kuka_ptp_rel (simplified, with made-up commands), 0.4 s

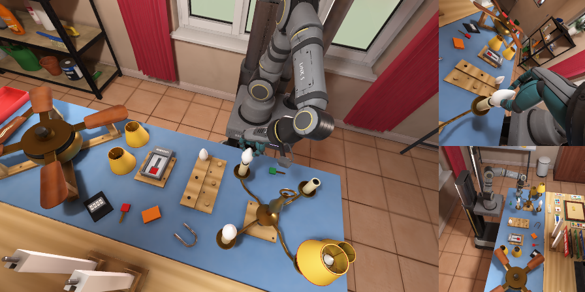R joints 97 -4 114 110 -27 91 128, 368 5 1010, 0 0 -100, -29 -96 0, 12, tips 13 21 104, 13 54 104, 5 37 53. Torso joints 497. Base. Camera 704 -23 1511, -54 -10 -83, -27 96 6

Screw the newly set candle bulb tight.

PTP_REL {A1 4.15, A2 -4.76, A3 0.70, A4 -2.87, A5 5.26, A6 2.38, A7 1.59}
GRIP(0.0)
SET_index({index_x 0.3, index_y 1.5, index_z 0.1})
